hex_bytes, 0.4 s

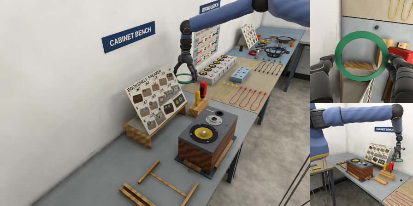R 180 653 1302, -1 100 1, 81 2 -58, 147, tips 0 -86 178, 15 84 179, -15 84 179. Base. Camera 890, -3 56 83, 100 6 0

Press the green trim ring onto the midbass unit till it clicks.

778BC166480080080021E800800800800800800800800800800800800
